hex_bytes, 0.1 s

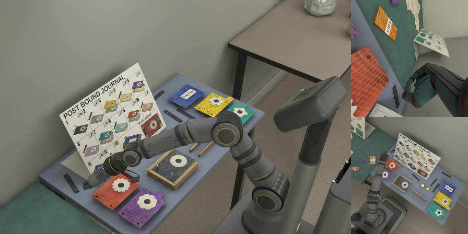R -247 1191 1049, -40 79 46, -75 0 -66, 0, tips 15 32 90, 16 44 91, 6 37 58. Base. Camera 1264, 2 64 76, 100 -4 0

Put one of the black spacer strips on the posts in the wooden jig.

73988789082285D823D1180C7E68097FF8147FB800800800800800800
